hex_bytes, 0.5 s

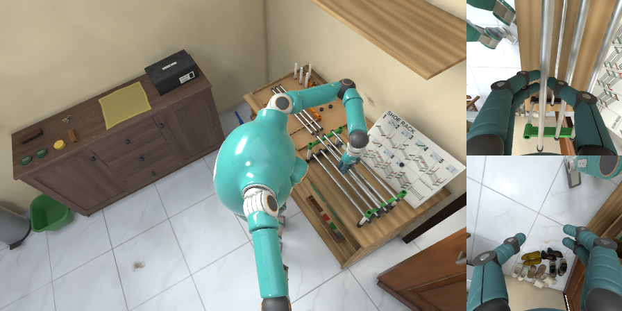R 18 1479 207, 0 100 2, 53 -2 85, 59, tips 0 -39 145, 12 37 146, -12 37 146. L 372 1183 638, 0 100 1, 89 0 45, 7, tips 0 12 145, 12 -13 146, -12 -13 146. Base. Camera 2115, -12 84 53, 99 14 0

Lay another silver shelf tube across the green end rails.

80080080080080080086E8008008008008008008008008007DE80C89080A82E800FFF800800800800800800800800800800800800
